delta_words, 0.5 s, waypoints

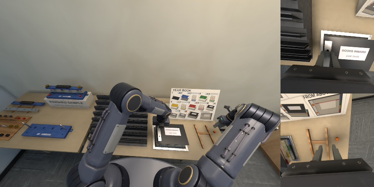R 613 710 346, -18 98 1, 98 18 -5, 32. L 141 689 329, 0 100 0, 100 0 -5, 21. Base. Camera 1595, 0 70 71, 100 0 0

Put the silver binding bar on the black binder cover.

R right 33 down 45 near 2 tipnear 1 tipright 10 L right 0 close 21 B500500500
